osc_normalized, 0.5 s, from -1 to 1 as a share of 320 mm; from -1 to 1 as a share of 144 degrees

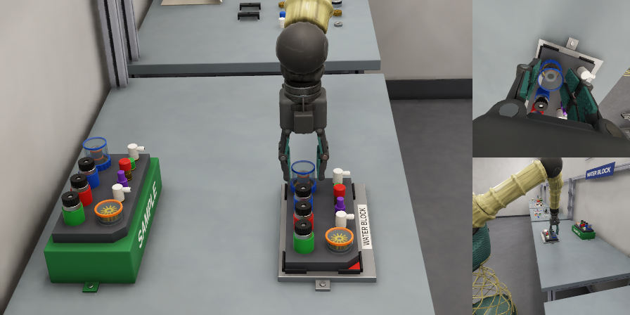R 741 -130 945, 0 0 -100, -90 44 0, 48. Camera 1275 919 1684, -31 -80 -52, -92 39 -5

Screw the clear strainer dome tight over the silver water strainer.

[0.003, -0.001, 0.001, 0.001, -0.003, 0.401, 0.15]
